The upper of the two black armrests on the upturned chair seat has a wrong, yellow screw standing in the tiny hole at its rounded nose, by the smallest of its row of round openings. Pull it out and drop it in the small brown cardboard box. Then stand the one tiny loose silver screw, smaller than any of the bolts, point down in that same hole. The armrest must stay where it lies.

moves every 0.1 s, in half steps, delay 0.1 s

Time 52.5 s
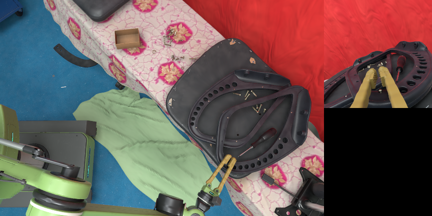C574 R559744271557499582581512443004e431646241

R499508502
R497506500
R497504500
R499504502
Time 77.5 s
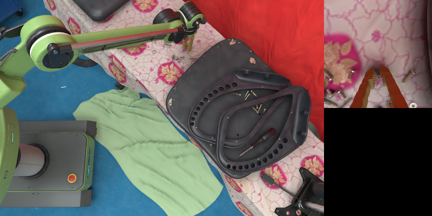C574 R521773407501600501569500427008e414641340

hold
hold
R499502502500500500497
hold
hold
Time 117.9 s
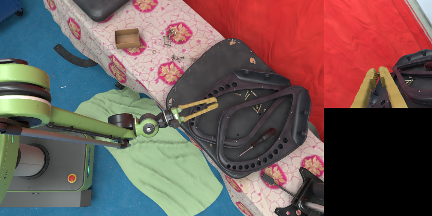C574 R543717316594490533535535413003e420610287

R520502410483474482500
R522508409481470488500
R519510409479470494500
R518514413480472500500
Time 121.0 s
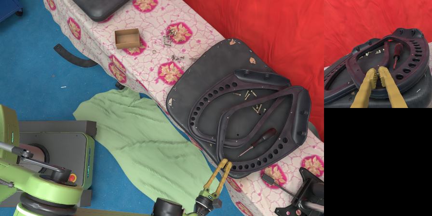C574 R555746267555516582581514443003e428638239

hold
R499498502
hold
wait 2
R500498500500500500503
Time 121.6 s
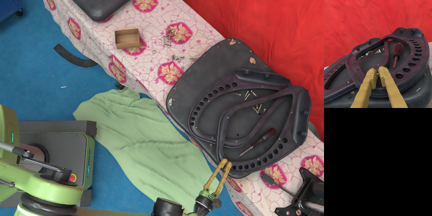C574 R555747267555516582581514443003e428638239

hold
hold
hold
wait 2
R498490499500500500521
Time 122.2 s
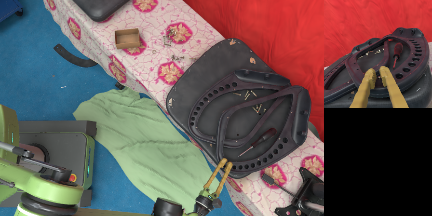C574 R555747267555516582581514443008e428638239

R500482497
R498468493
R497456488
R494438481
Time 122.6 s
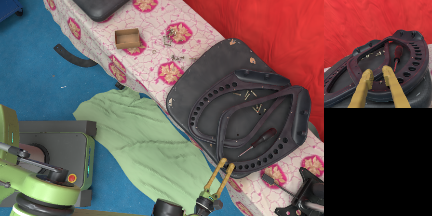C574 R555740265555516582581514443028e426633239

R491430473
R485432466
R485438464
R484454468
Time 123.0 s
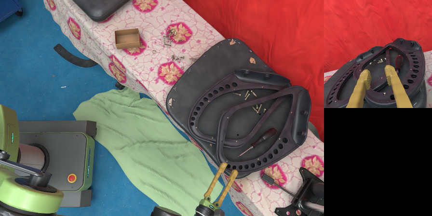C574 R553726258555517582581514443029e421622236

R485472476
R492486487
hold
R500498500
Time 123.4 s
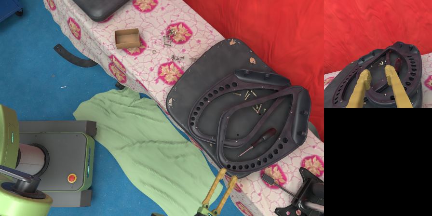C574 R551723255555517582581514443029e419619235

R499496502
hold
hold
hold
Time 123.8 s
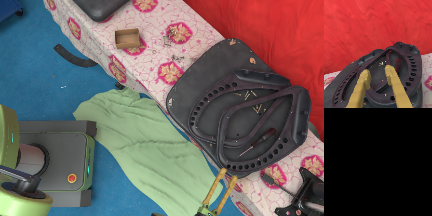C574 R551723255555516582581514443029e419619235

hold
hold
hold
hold
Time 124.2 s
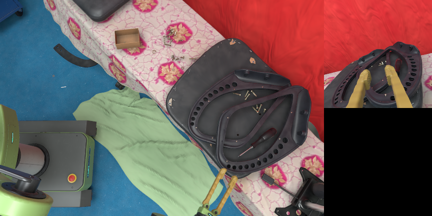C574 R551723255555516582581514443029e419619235

hold
hold
hold
hold
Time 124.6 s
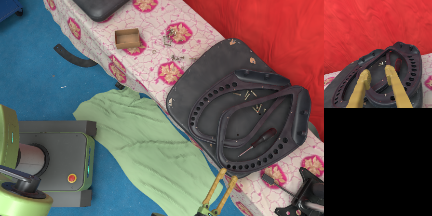C574 R551723255555516582581514443029e419619235

done
